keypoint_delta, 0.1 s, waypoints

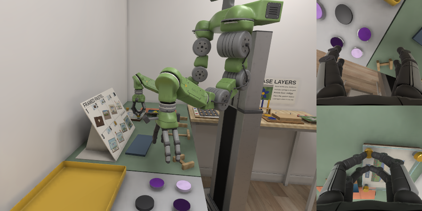R -128 423 1364, 1 100 7, -100 0 6, 9, tips 19 -12 145, 18 13 145, -18 6 143, -18 -6 143. L 38 339 656, 0 100 0, -32 0 95, 126, tips 18 74 147, 18 -74 147, -18 -74 147, -18 74 147. Base. Camera 478, 1 26 97, 100 -4 0

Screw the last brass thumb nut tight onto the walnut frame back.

R501509500492500501509500500t500512495i500480491m500489495r500511495 L498500500503500500502501500 B500500500
